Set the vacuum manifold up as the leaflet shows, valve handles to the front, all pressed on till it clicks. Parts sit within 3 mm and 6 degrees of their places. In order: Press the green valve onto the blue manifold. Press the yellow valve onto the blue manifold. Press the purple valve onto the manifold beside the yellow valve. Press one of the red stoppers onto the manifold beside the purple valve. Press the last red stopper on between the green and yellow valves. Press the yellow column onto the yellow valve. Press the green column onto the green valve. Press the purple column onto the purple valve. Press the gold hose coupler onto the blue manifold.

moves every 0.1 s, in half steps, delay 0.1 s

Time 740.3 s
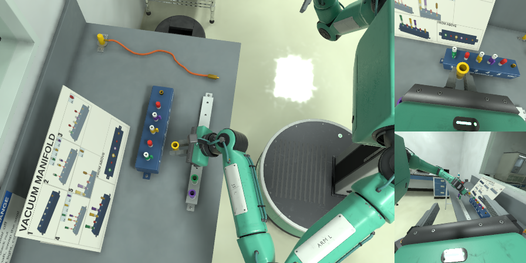C569 R566721439457508410414467538110e632798476 L481776344422561512515499599018e549739246

L434472568
L442484562e456492569
L453494553
L466498537
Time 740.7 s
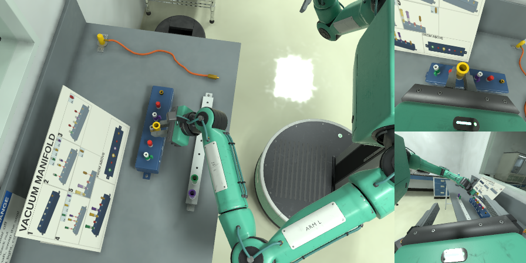C569 R565721439457508410414467538110e632798476 L468771358422561512515499599018e538737261

L475500524
L488500512
hold
hold
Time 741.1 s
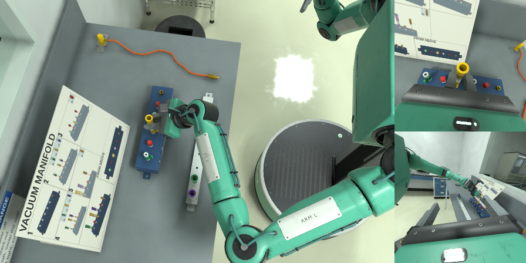C569 R566721439457508410414467538110e632798476 L463772363421561512515499599018e535737267

hold
L502508499
L503516501
L503522501
L502520499
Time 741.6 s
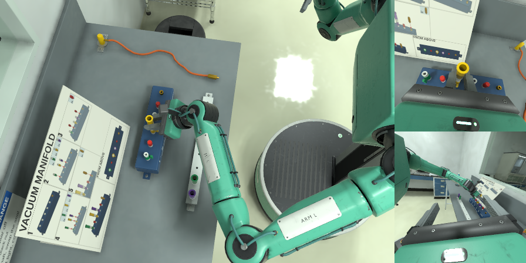C569 R566721439457508410414467538110e632798476 L463774363421561512515499599018e535738268

L502522499
L502524499
L502526499
L502534499
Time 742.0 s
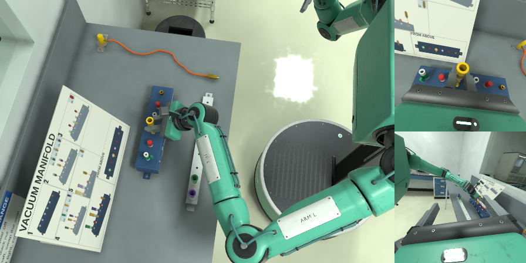C569 R566721439457508410414467538110e632798476 L463777363421560512515499599018e536740268

hold
L500530500
L500516500
L502500499499500494500
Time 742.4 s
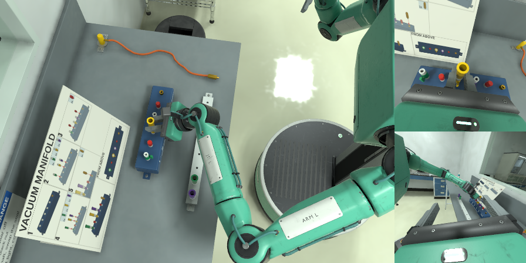C569 R566721439457508410414467538110e632798475 L463777363420559512515499599018e536741268

L502496499
hold
hold
hold
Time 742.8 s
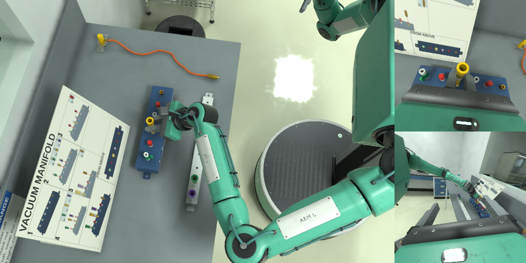C569 R565721439457508410414467538110e632798476 L463777363422561512515499599018e535740268

hold
L502506499
L502514499
L502510499
L502504499501500497512
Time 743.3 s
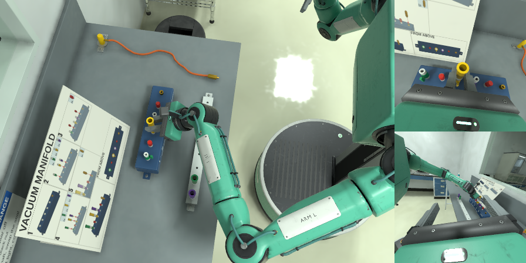C569 R566721439457508410414467538110e632798476 L463777363421560512515499599018e536740268

hold
hold
hold
L506492499
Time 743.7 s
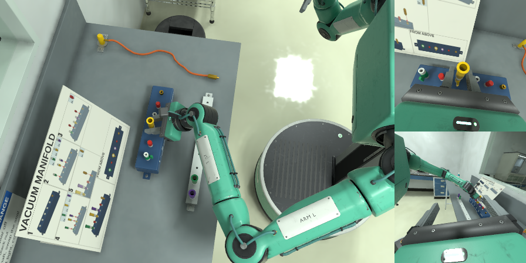C569 R565721439457508410414467538110e632798476 L463778363422561512515499599030e536740268

L522482495
L544468490
L566454480
L578452468
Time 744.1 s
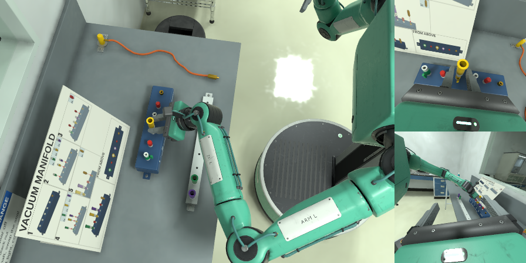C569 R566721439457508410414467538110e632798476 L468775362422561513515499599030e536739266

L581466451
L576486434
L565510419
L553528411
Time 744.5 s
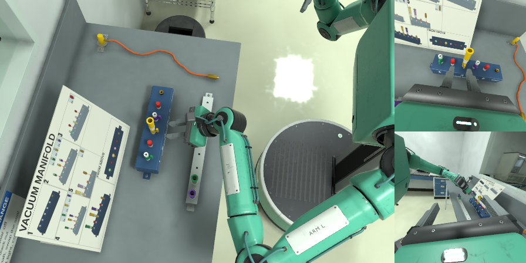C569 R566721439457508410414467538110e632798476 L484768353422561513515499599030e542736254

L543540407
L535544411
L530544419
L528538433
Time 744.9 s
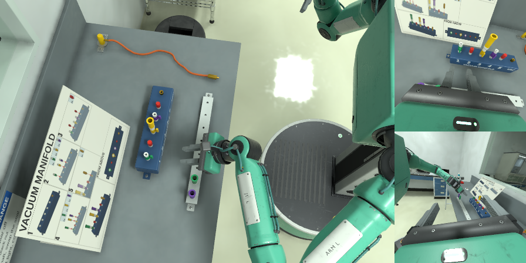C569 R566721439457508410414467538110e632798476 L493775335422561513515499599030e556736237

L523528453
L519518468
L510508483
hold
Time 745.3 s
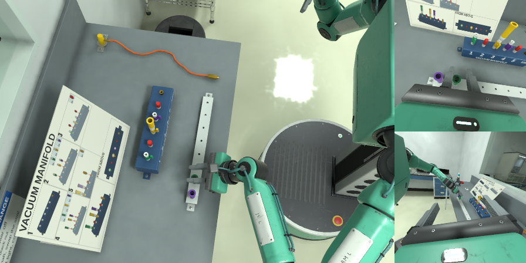C569 R566721439457508410414467538110e632798476 L497782324422561512515499599030e566734229

hold
hold
L503498501
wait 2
L503498501
hold
L503498501
hold
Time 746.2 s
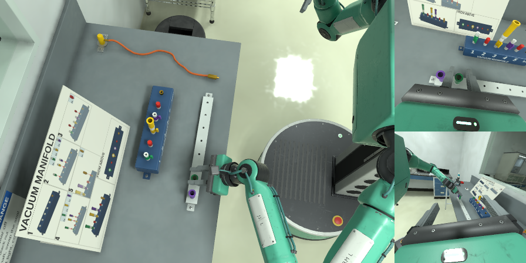C569 R566721439457508410414467538110e632798476 L498782323422561512515499599030e566734228

L503502501
L503516501
L502532499
L502544499
L502548499
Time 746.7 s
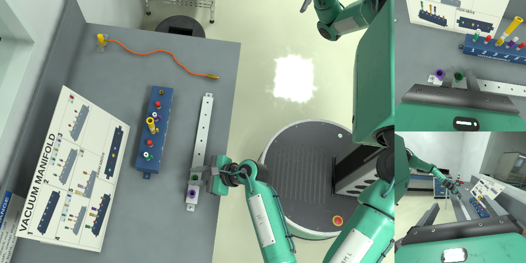C569 R566721439457508410414467538110e632798476 L498786323422561512515499599030e567736229

L503544501
L503532501
L503520501
L502514499
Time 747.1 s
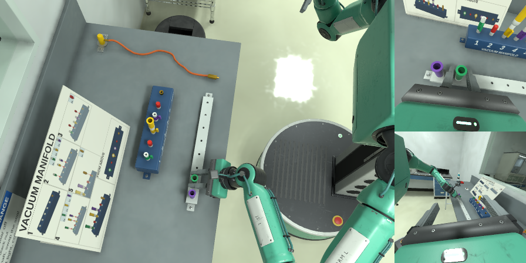C569 R566721439457508410414467538110e632798476 L498795323422561512515499599030e567740230

hold
L502502499
hold
L503500501498500501470
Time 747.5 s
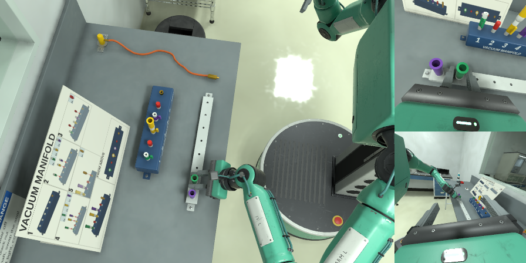C569 R566721439457508410414467538110e632798476 L498797323422561512515499599030e567741230

hold
L502498499
hold
hold
hold
